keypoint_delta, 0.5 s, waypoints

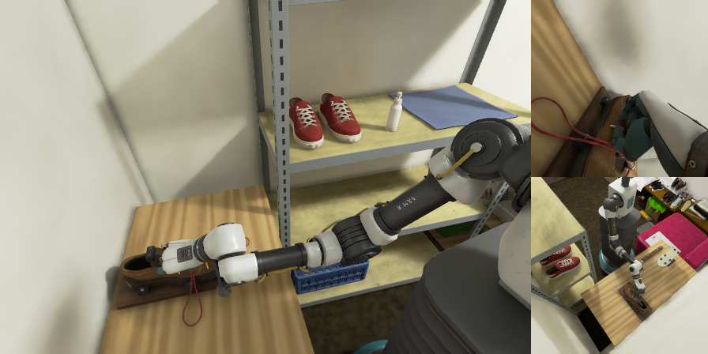R -283 642 425, -38 85 36, -91 -27 -32, 3, tips 17 34 106, 18 60 108, 6 43 71, -10 40 64, -21 39 58. Base. Camera 734, -4 62 78, 100 6 0

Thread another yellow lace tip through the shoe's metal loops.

R499498491505476545496475543t500500500i500500500m500500502r500500502l500500501 B500500500
